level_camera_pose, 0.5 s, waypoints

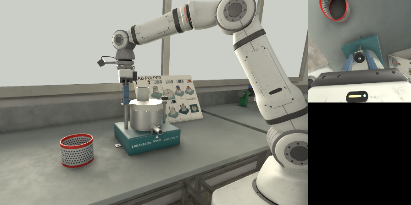R -111 140 686, 0 100 0, -23 0 97, 39. Camera 332, 0 21 98, 100 -2 0
R472535421500600500477500597039

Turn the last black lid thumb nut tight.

R472520421500600500477500597070
